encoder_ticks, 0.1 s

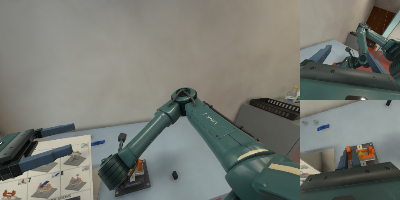R joints 100 20 -115 124 -133 91 126, 442 -81 946, 68 -18 -71, -25 -97 0, 13. L joints 37 38 -20 121 -70 57 -25, 400 50 1164, 9 -99 -7, -99 -9 12, 110. Torso joints 395. Base. Camera 111 -44 1360, 81 -44 -39, -48 -88 0
3184,2273,741,3462,539,3089,3478,13,2473,2476,1821,3430,1246,2700,1762,110,395,0,0,2048

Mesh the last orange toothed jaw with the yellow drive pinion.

3144,2262,712,3445,493,3081,3499,0,2472,2476,1822,3430,1247,2700,1762,110,395,0,0,2048
